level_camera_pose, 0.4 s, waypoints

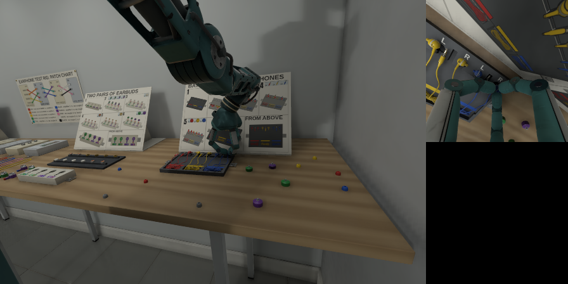R 32 237 611, 0 100 0, 98 0 -18, 8, tips 0 -12 136, 11 6 136, -10 6 136. Base. Camera 255, -3 30 95, 100 10 0
R508559403500600500598500482008t500500500i500500500m500500500 B500500500

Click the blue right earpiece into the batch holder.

R509560402500600500597500478000t500501499i497498498m503498498
